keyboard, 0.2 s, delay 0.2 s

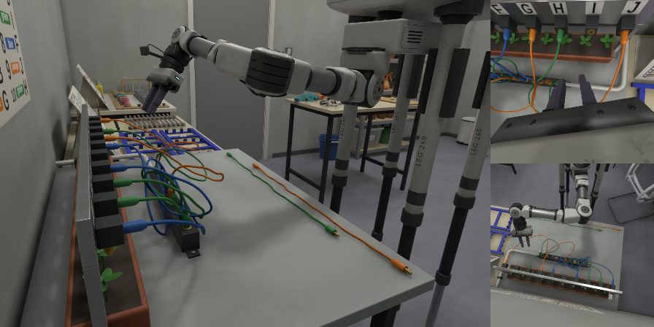R -270 158 900, -42 83 -38, -68 -1 74, 26. Base. Camera 370, 1 33 94, 100 -3 0

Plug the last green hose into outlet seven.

> d49 f2 s30 q8
